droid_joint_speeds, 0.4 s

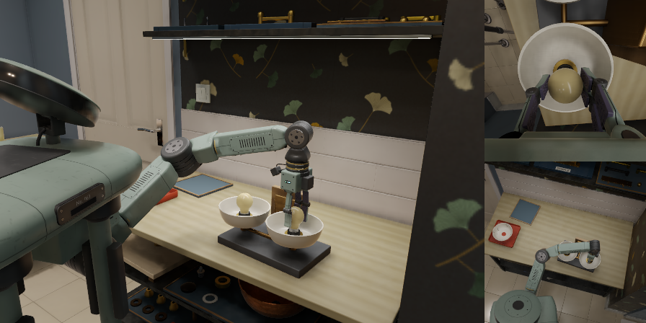R joints 19 120 86 72 62 102 -158, 508 -485 987, 0 0 -100, 90 -45 0, 52. Torso joints 537. Base. Camera -504 -594 1455, 93 24 -29, 26 -97 1

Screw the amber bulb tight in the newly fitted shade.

[0.01, -0.14, -0.19, 0.01, 0.18, 0.12, 1.71, 0.60, 0.000, 0.000, 0.000, 0.000]
